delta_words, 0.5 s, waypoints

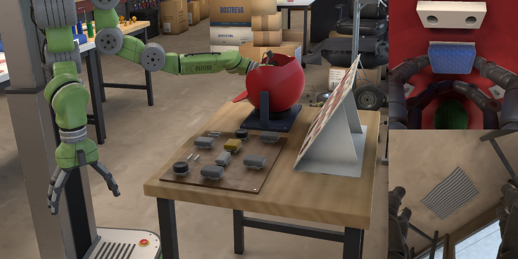R -292 534 969, 0 100 0, 88 0 47, 126, tips 18 -74 147, 18 74 147, -18 74 147, -18 -74 147. L 345 499 1690, 89 32 -34, -36 1 -93, 55, tips 19 33 146, 18 -38 147, -18 -7 140, -18 6 140. Base. Camera 629, -2 36 93, 100 6 0

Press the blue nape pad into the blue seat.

R right 0 tipaway 0r500500500 L left 25 up 10 away 10 tipaway 0 open 20t500511500i500491499m500474505r500526506 B500500500
